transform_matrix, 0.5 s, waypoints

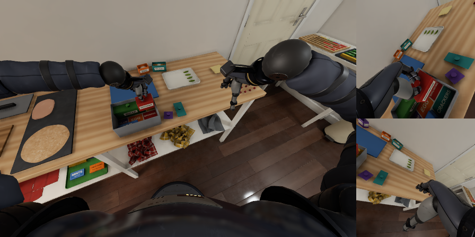R 445 -210 249, 0 0 -100, 100 0 0, 96, tips 15 -12 123, 21 106 124, 4 106 125, -13 107 122, -28 104 102. L 551 150 156, -1 -1 -100, -99 16 1, 13, tips 15 -34 124, 24 -63 125, 6 -62 125, -10 -43 56, -22 -42 50. Base. Camera 122 -3 573, 57 -3 -82, -5 -100 0
right matrix: 0.001 1.000 -0.001 0.445 1.000 -0.001 -0.001 -0.210 -0.001 -0.001 -1.000 0.249; gripper: 0.096; thumb: 0.015 -0.012 0.123; index: 0.021 0.106 0.124; middle: 0.004 0.106 0.125; ring: -0.013 0.107 0.122; little: -0.028 0.104 0.102
left matrix: -0.159 -0.987 -0.010 0.551 -0.987 0.159 -0.009 0.150 0.011 0.009 -1.000 0.156; gripper: 0.013; thumb: 0.015 -0.034 0.124; index: 0.024 -0.063 0.125; middle: 0.006 -0.062 0.125; ring: -0.010 -0.043 0.056; little: -0.022 -0.042 0.050
base: 0.000 0.000 0.000

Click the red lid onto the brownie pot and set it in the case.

right matrix: 0.001 1.000 0.000 0.446 1.000 -0.001 0.000 -0.210 0.000 0.000 -1.000 0.249
left matrix: -0.157 -0.988 -0.009 0.550 -0.988 0.157 -0.006 0.146 0.007 0.008 -1.000 0.102; gripper: 0.001; thumb: 0.015 -0.043 0.122; index: 0.023 -0.058 0.124; middle: 0.006 -0.057 0.123; ring: -0.010 -0.042 0.056; little: -0.021 -0.041 0.051
